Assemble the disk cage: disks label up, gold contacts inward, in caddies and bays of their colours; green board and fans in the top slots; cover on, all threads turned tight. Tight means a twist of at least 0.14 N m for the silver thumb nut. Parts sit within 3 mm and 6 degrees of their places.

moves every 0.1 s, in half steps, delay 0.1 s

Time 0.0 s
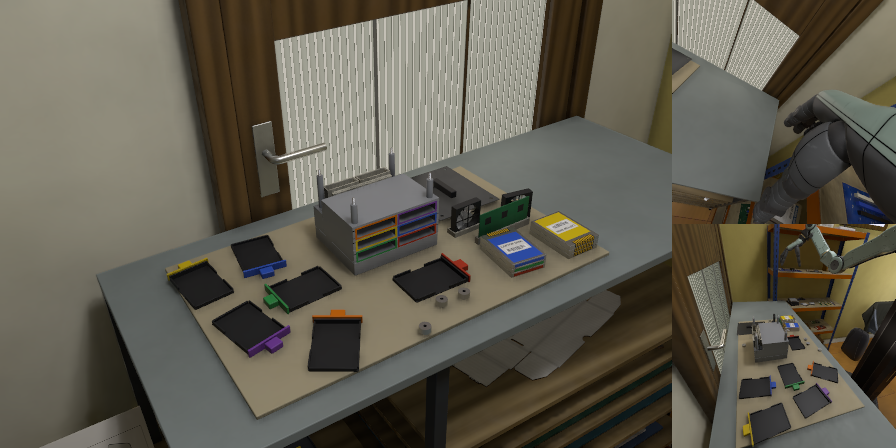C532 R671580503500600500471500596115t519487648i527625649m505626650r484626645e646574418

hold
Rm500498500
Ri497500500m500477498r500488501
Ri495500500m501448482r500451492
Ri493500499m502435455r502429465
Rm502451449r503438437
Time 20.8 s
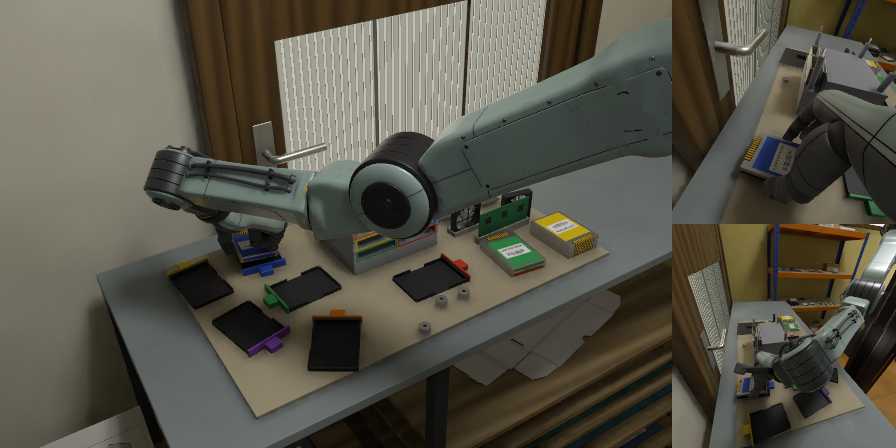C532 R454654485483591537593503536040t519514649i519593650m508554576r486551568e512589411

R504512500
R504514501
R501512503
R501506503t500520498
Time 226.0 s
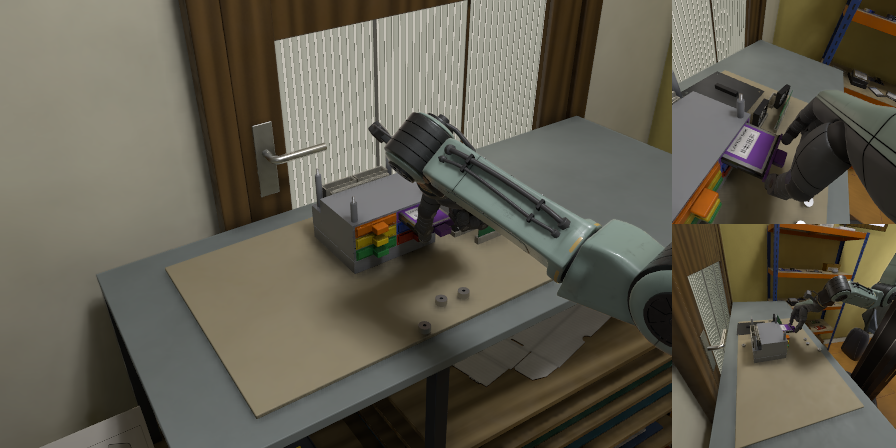C532 R534639467483594530586500550032t518520649i520590650m508553589r487548580e577598369

R481498533t503512499i502489499m500500498r500500497
R477498538t504521496i503480496m500499496
R476498540t504523496i503478496r500500496
R476498540t504514497i502486497m500500496r500500496
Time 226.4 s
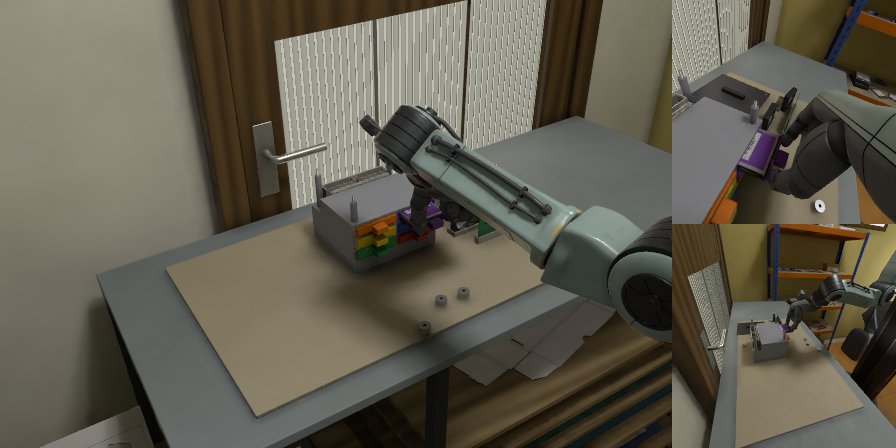C532 R531639473484594529587500550016t518532647i520582649m508552587r487548577e573597373

R476498536t503503500i501493499m500500496
R480496531t502500501i500497500m500500496r500500497
R484496526t502498501i500499501m500500496r500500497
R486498520m500500496r500501497
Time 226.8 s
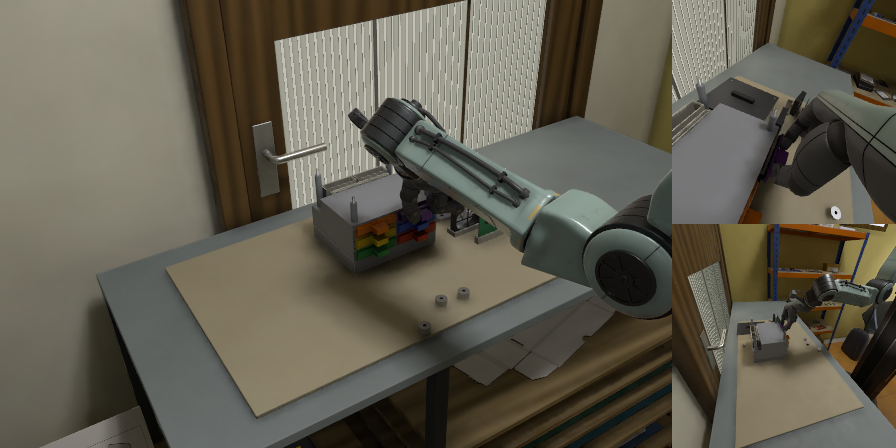C532 R527638479484594529587500550010t518535647i521578649m508552582r487548574e569594379

Rt502498501m500501498
Ri500499500m500501501r500501500
Rt502498501i500500501m500501503r500500502
Rt501491501i499508500m500500504r500500503
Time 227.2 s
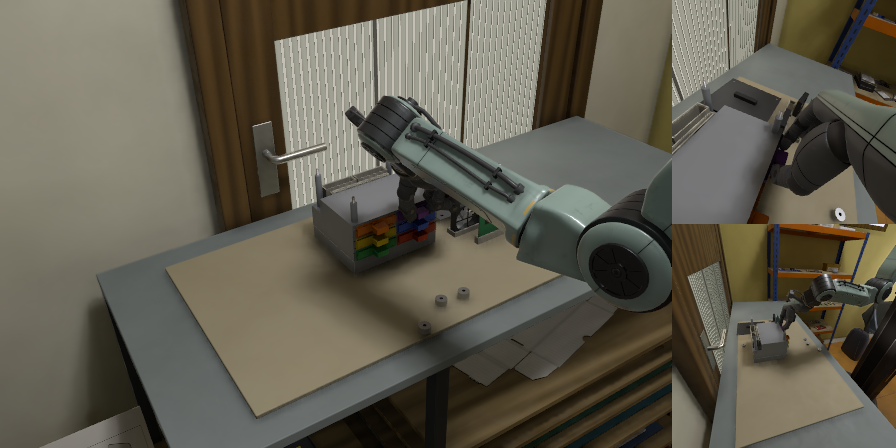C532 R526638480484594529587500550012t518534648i520578649m508553580r487549571e568593380

R496498505i499508500r500500503
R503496493t501491501i499509500m500500503r500500503
R512490479t502493501i500509501m500500503r500499504
R518486470t501494500i500507500m500501504r500499505
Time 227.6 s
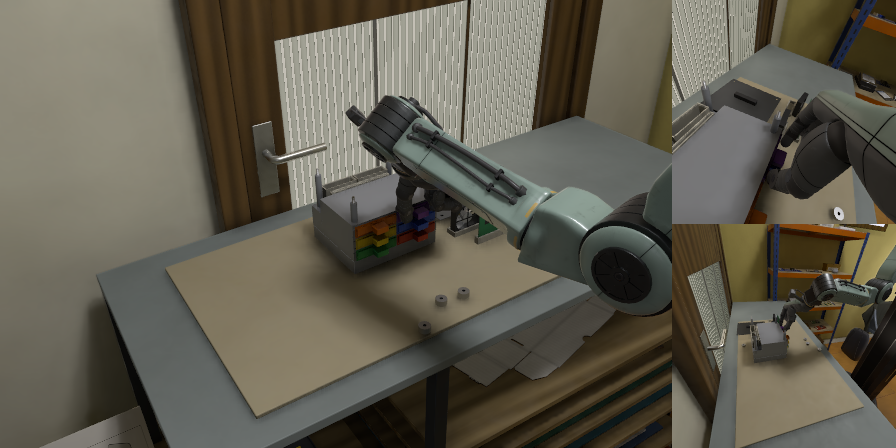C532 R527638479483594530587500550025t519526649i520586650m508553584r487549575e568593379

R518482470i500505500m500500503
R511486483t500497500m500500504
hold
hold
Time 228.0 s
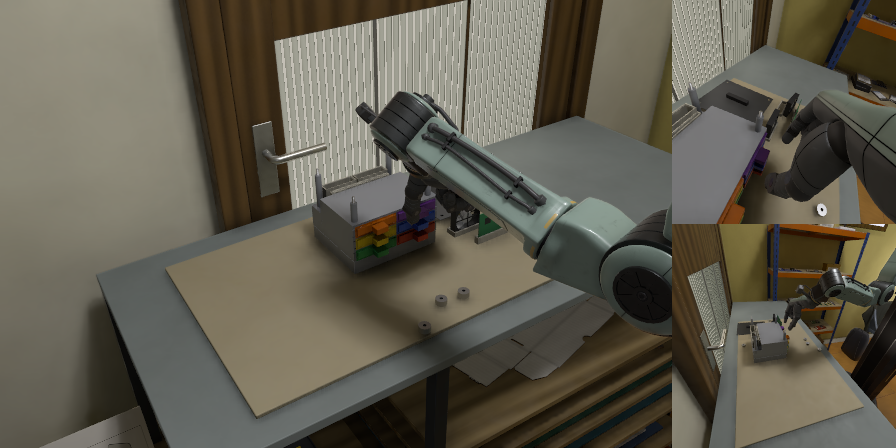C532 R530634474483594530586500550033t519521649i520592650m508553588r487548580e572596375

R499502502
hold
hold
Rt500499500i499502501
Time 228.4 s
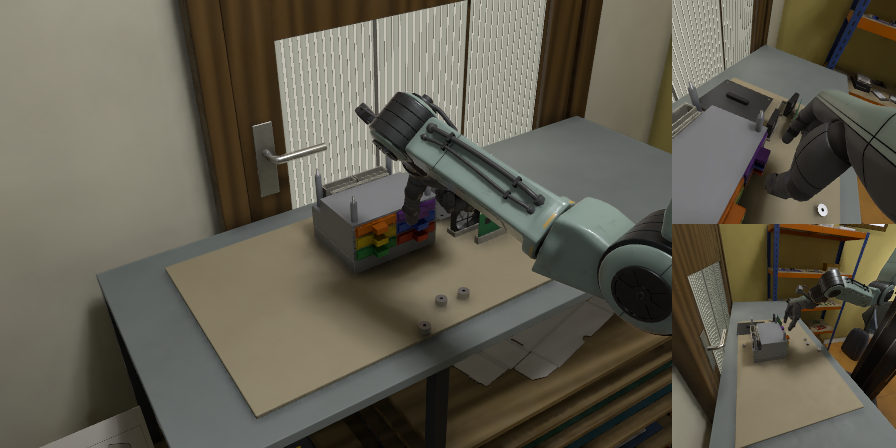C532 R530635474483594530586500550033t519520649i520592650m508553590r487548580e572596375

Rt500492501i499510502
Rt500481501i500518501
Rt501474500i501527498
Rt501475498
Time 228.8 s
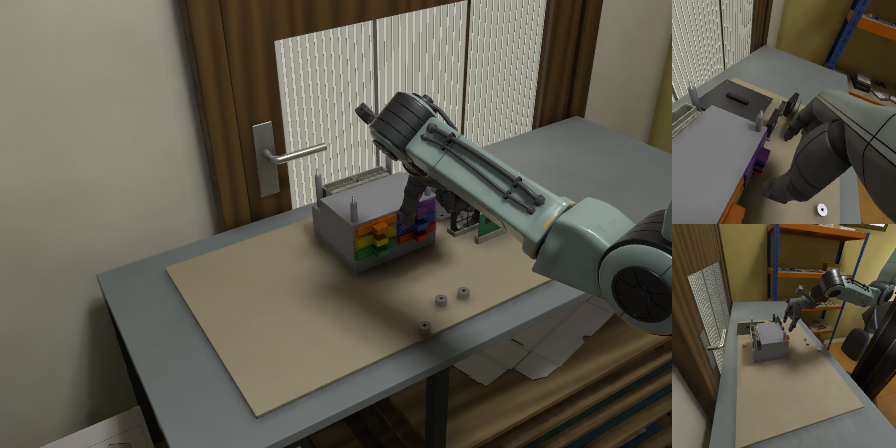C532 R530635474483594530586500550052t519508650i519606651m508553590r487548580e572596375

Rt500484497i500515497
Ri500506499
hold
Rt500499500
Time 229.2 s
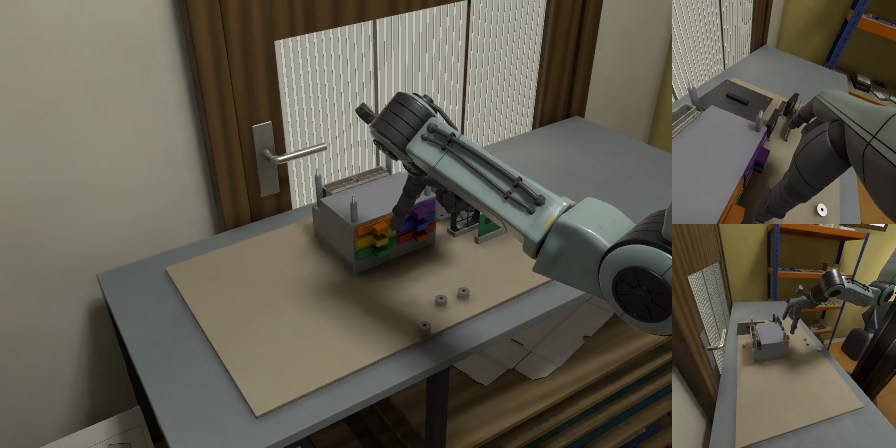C532 R530635474483594530586500550082t519488647i519626648m508553590r487548580e572596375

hold
R502498501500498500500t500508502i500498501
R507498505498492499500t500511501i500495501
R515498510497482497500t500511501i500491501
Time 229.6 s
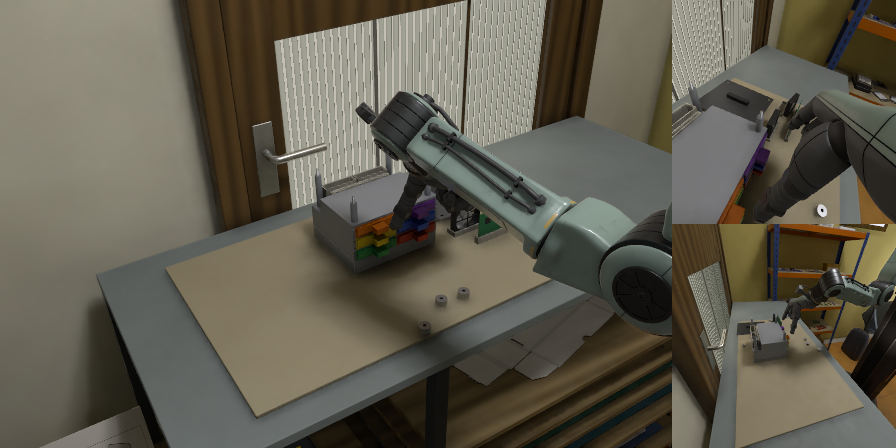C532 R530635474483594529586500551078t519491648i520623649m508553590r487548580e572596375

R528496517497468492500t500510500i500490501
R538496523495458490500t500509500i500490500
R545498528496450488500t500511500i500490500
R548500531499444487500t500510497i500490499
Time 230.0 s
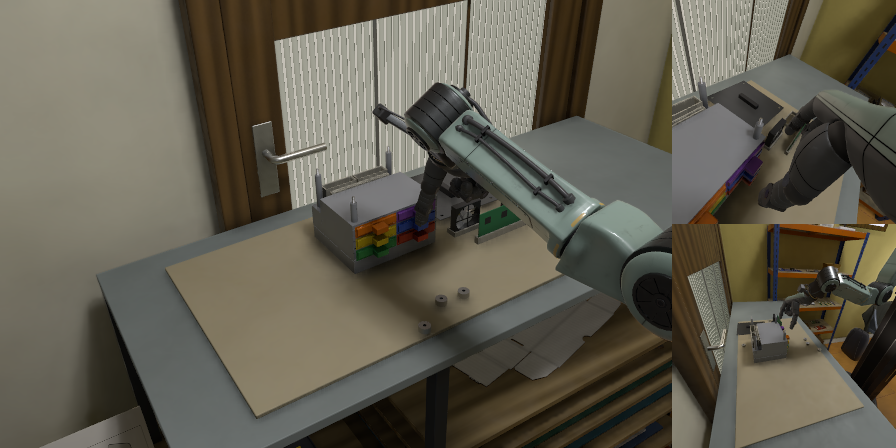C532 R536634478482596521569497572058t520504649i520610650m508553590r487548580e577597373

R549502529499444485500t500511491i500490494
R547506529501446485500t501510485i500490488
R543510527503448486500t502509484i502490484
R542512525503450486500t502506488i502491486
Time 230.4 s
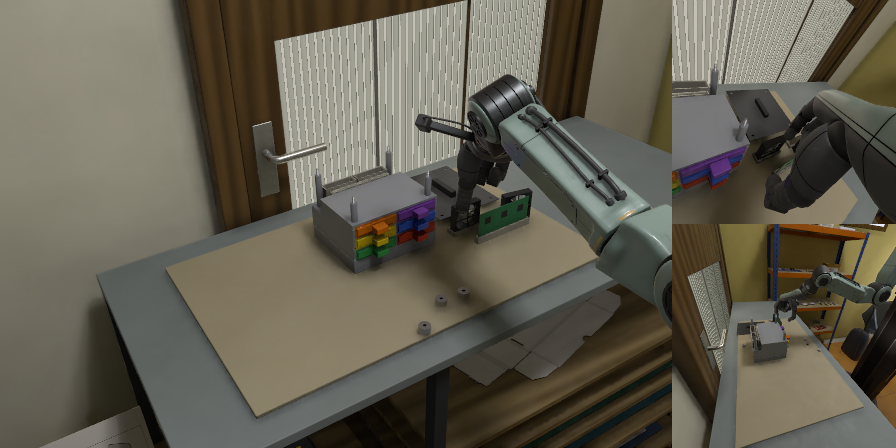C532 R547635484486598513533492594036t520518638i520595642m508553590r487548580e585599371

R542514525504452489500t501507494i502491492
R542518525506454490500t501508498i502490497
R540520524506454490500t500510499i501491499
R538520523506456490500
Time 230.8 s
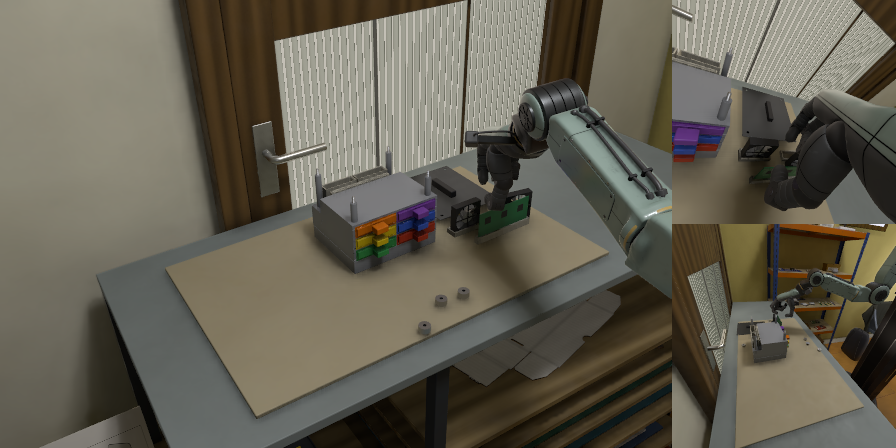C532 R556639490490599512496488599022t522527629i523583631m508553590r487548580e589600371

R536520523508458490500i500495500
R531520519507464492500t500504500i500495500
R524516511506476496500t501500500i500499500
R513508505503486497500t501502498i501494497m500500498r500500499
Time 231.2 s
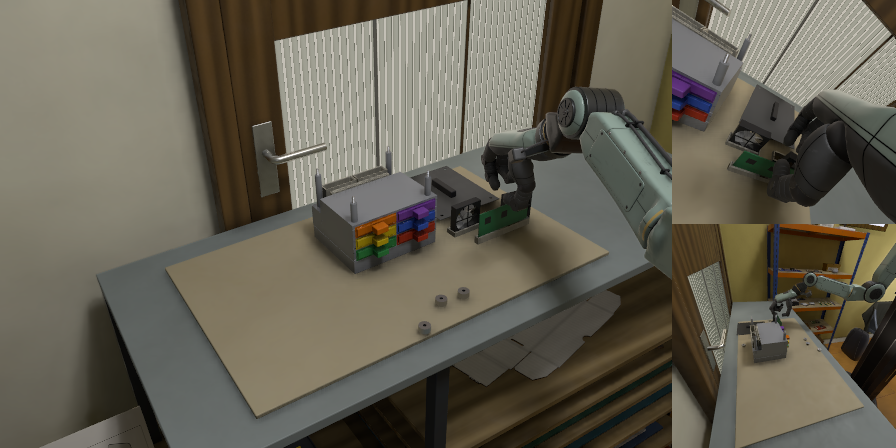C532 R563643494493599514467484593011t522534629i523576631m508553590r487548580e593599374

Rt500498500i500499500m499500500r500500501
Rt500502500r500500501
Rt500503500i500499500m500500501r499500500
Rt500500501i500501500r500500499
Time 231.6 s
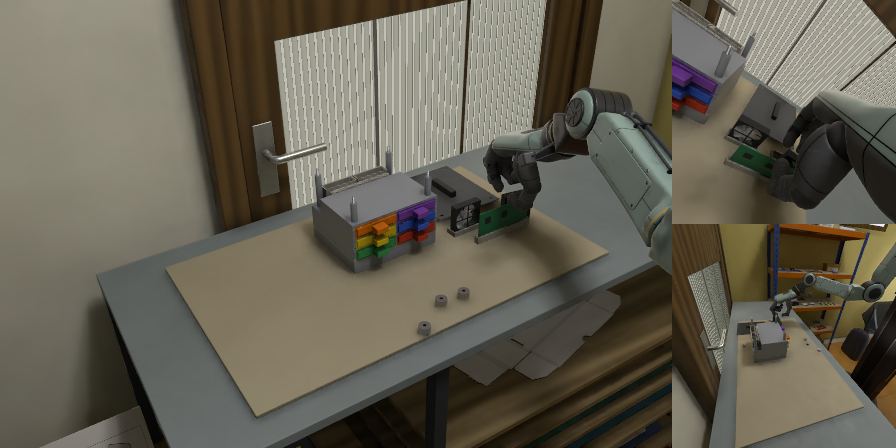C532 R564644495493599515463484591010t522534629i524575630m507553589r487548580e593599375

R500506500t500502500
R502518501502500501500t500503499i500497499m500500499
R502524501t500507497i501493498m500500496r500500497
R500526500t500500499i500500501m500500501r500500501
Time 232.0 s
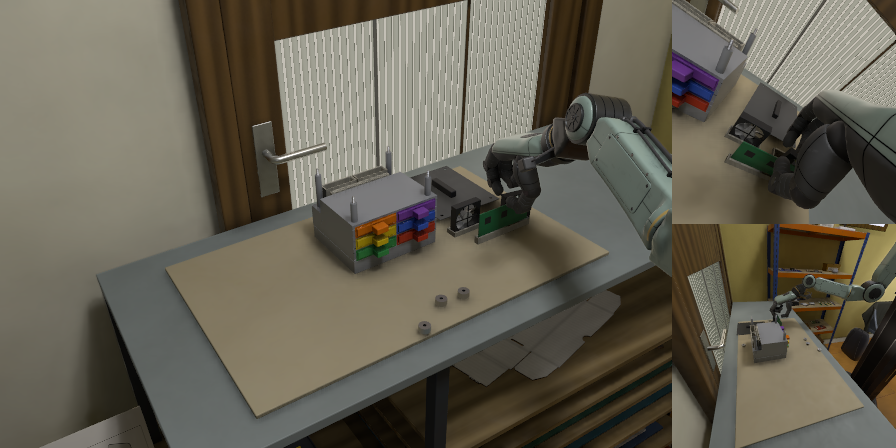C532 R565646495493599516463483591006t523538628i524574630m508553589r487548579e593599375

R500524500t500499501m500500502r500500501
R500522500
R500516500
hold
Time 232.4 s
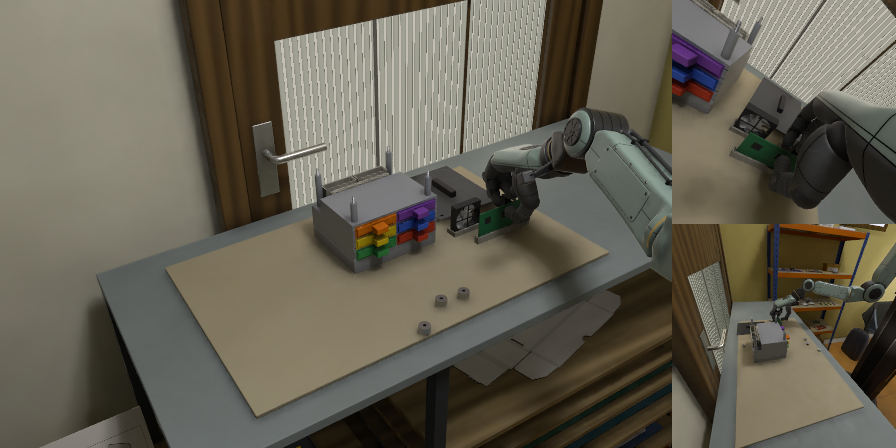C532 R565651495493599516463483591006t522538628i524574631m508552590r487548580e593599375

hold
Rt500501500i500499500
Rt500504500i501496500
Rt500505500i501495500
Ri501495500
Rt500503500i500495500
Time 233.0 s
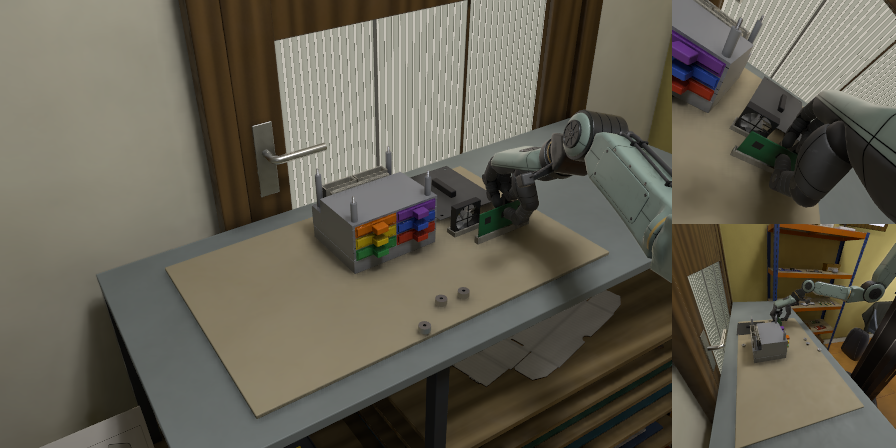C532 R564652495493598516463483591002t523541629i525571631m508553590r487548580e593599375

Rt500502500i500495500
Rt500503500i500495500
Rt500503500i501495500
Rt500504500
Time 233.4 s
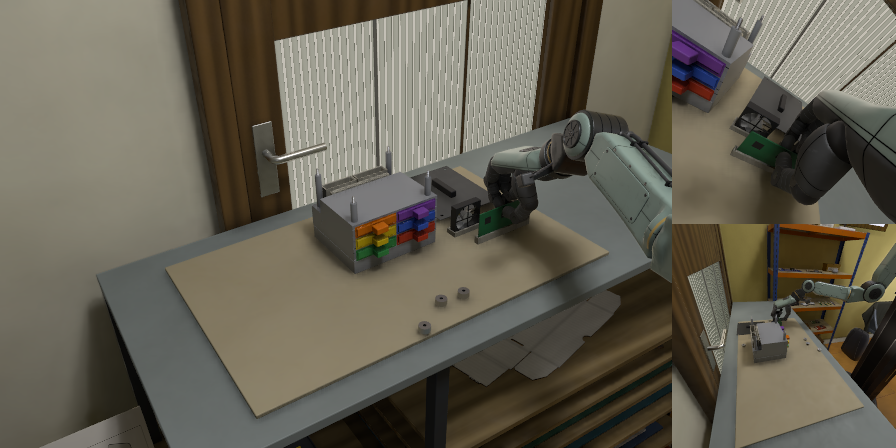C532 R564652495493598516463483591000t523544629i525566631m508553590r487548580e593599375

Rt500504500
Rt500501499i500498499m500500499
Rt500503498i500495497m500500497r500500497
Rt501505496i501493495m500499496r500500496
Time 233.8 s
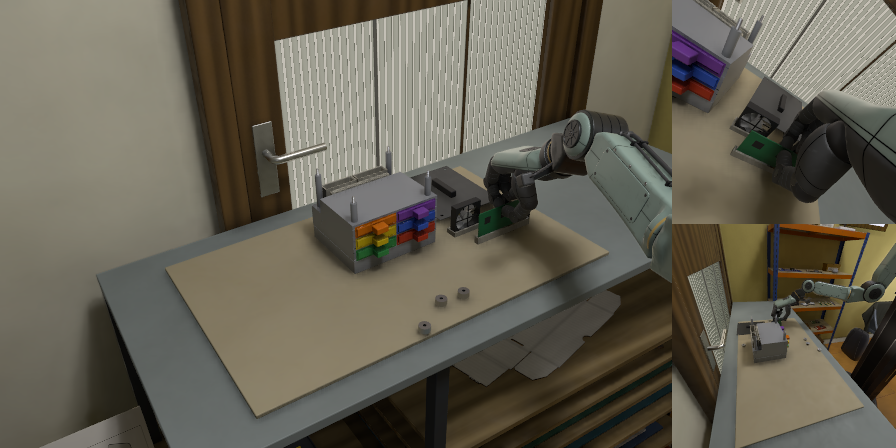C532 R564651495493598516463483591000t522546629i525564632m508553590r487548580e593599375

Ri501494496m500500496
R500488500t501507497i501494497m500500496r500500496
R500470500i501494497m500500496
R497454497m500500496r500500497
